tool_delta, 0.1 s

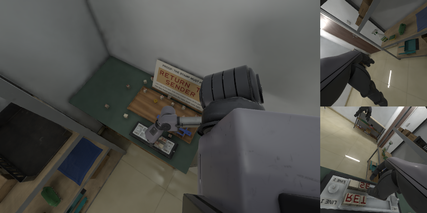R -32 867 165, -1 100 -5, -74 -4 -67, 11, tips 15 29 124, 22 64 125, 5 44 64, -12 43 56, -27 39 52. L -149 819 -324, -3 94 -34, 96 12 26, 96, tips 15 12 123, 26 -105 124, 5 -106 125, -16 -106 122, -40 -102 103. Base. Head -83 66. Camera 1751, 0 91 41, 100 0 0

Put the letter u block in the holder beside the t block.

R501500486500500500505t500496500i500503500m500500505r500499505l500499505 Lt500500500r500500500 B500500500
